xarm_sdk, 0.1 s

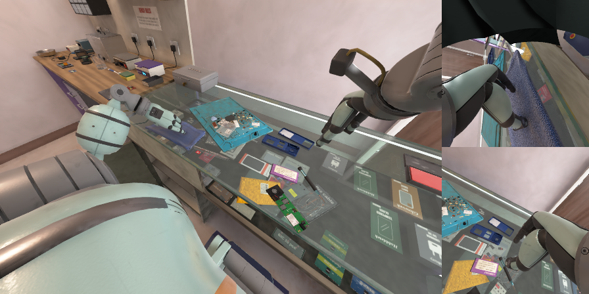R 456 13 186, 0 17 -98, 100 -1 0, 21, tips 15 21 125, 15 72 126, 6 43 74, -10 41 66. L 380 494 17, 51 11 -85, -19 98 0, 39, tips 14 -9 124, 15 -84 125, 6 -43 74, -10 -41 66. Camera 111 48 413, 55 42 -72, 60 -80 -1
right.set_servo_cartesian([456.5, 13.5, 186.1, -179.8, -10.0, 89.5])
right.set_gripper_position(189)
right.move_thumb(14.8, 21.5, 124.6)
right.move_index(15.3, 72.3, 125.7)
right.move_middle(6.2, 43.3, 74.2)
right.move_ring(-9.9, 40.6, 65.7)
left.set_servo_cartesian([379.5, 493.5, 17.2, 179.8, 31.5, -168.9])
left.set_gripper_position(349)
left.move_thumb(14.3, -9.2, 124.5)
left.move_index(14.6, -83.7, 125.4)
left.move_middle(5.9, -43.5, 73.9)
left.move_ring(-9.9, -40.6, 65.6)

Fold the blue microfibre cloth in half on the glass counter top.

right.set_servo_cartesian([456.8, 13.8, 185.9, -179.7, -9.9, 89.5])
right.set_gripper_position(190)
right.move_thumb(14.9, 21.2, 124.6)
right.move_index(15.2, 72.3, 125.7)
right.move_middle(6.1, 43.4, 73.7)
right.move_ring(-9.9, 40.5, 65.4)
left.set_servo_cartesian([379.7, 493.2, 13.0, 179.8, 31.3, -168.8])
left.set_gripper_position(314)
left.move_thumb(14.9, -11.3, 124.4)
left.move_index(15.5, -80.8, 125.3)
left.move_middle(5.9, -43.4, 73.9)
left.move_ring(-9.9, -40.6, 65.7)
